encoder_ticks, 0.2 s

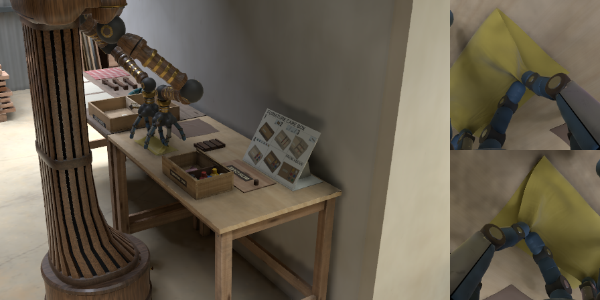R joints 40 55 -123 111 44 -78 -3, 428 -48 898, 0 0 -100, 0 100 0, 0, tips 0 -6 179, 116 0 177, 0 14 179, -116 0 177. L joints 49 61 -130 115 45 -72 -6, 424 128 898, -1 0 -100, 0 100 0, 0, tips 0 7 180, 116 0 177, 0 -13 179, -115 0 177. Torso joints 599. Base. Camera -839 -2602 2045, 50 77 -39, 84 -54 1
2505,2670,645,3309,2547,1162,2009,0,0,-6,179,116,0,177,0,14,179,-116,0,177,2603,2746,567,3354,2561,1230,1982,0,0,7,180,116,0,177,0,-13,179,-115,0,177,599,0,0,2048

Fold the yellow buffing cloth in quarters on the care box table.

2492,2667,662,3267,2556,1181,1982,0,0,1,175,115,0,177,0,4,174,-116,0,177,2593,2743,580,3315,2574,1249,1955,0,0,-1,175,116,0,177,0,-2,174,-116,0,177,599,0,0,2048
